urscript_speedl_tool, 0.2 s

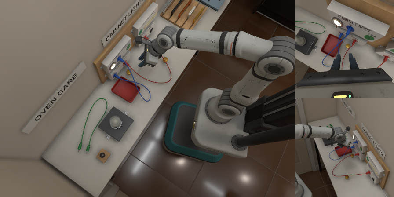R 22 854 463, -43 90 1, 1 0 100, 26. Base. Camera 1036, 6 95 31, 100 -6 0

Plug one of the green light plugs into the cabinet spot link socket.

speedl(in_tool([0.093, -0.186, 0.019, 0.33, 0.02, -0.65]), a=5)
rq_move(196)
set_base([0.000, 0.000, 0.00])
